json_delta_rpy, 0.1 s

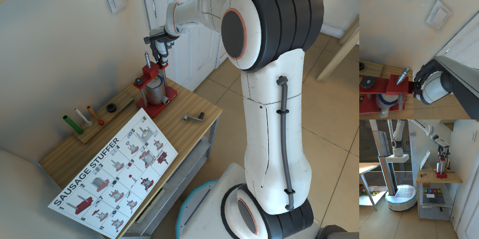R 688 -306 1010, 4 6 -100, 92 -39 2, 22, tips 21 45 176, 34 88 178, 9 89 178, -14 60 80, -31 60 72. Base. Camera 162 152 1614, 36 -37 -86, -77 -63 -5

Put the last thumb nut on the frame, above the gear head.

{"arm": {"grip": 0.11, "thumb": {"thumb_x": -2.4, "thumb_y": -16.5, "thumb_z": 4.4}, "index": {"index_x": 2.1, "index_y": 10.4, "index_z": 3.1}, "middle": {"middle_x": 0.6, "middle_y": 8.0, "middle_z": 2.7}}}
